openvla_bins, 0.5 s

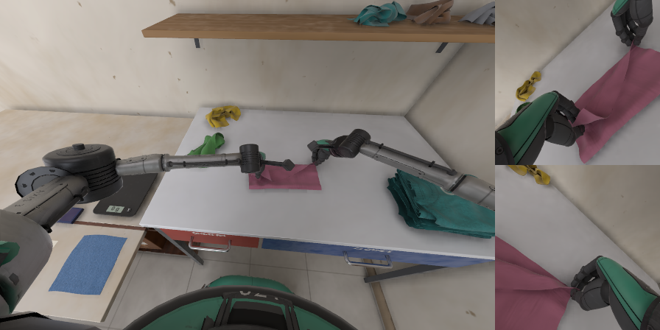R 278 -13 669, 1 64 77, 0 -77 64, 2, tips 15 40 123, 21 56 125, 4 57 125, -13 56 121, -27 57 109. L 41 35 630, 1 65 76, -18 75 -64, 4, tips 15 -39 123, 21 -57 125, 4 -58 125, -13 -58 122, -28 -59 109. Base. Head 6 46. Camera 1353, -1 -65 -76

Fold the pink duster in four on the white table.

128 125 130 128 128 128 50 128 124 128 128 133 128 128 133 128 128 134 128 128 135 128 128 126 130 128 128 128 58 128 133 128 128 122 128 128 123 128 128 122 128 128 122 128 128 128 128 128 128
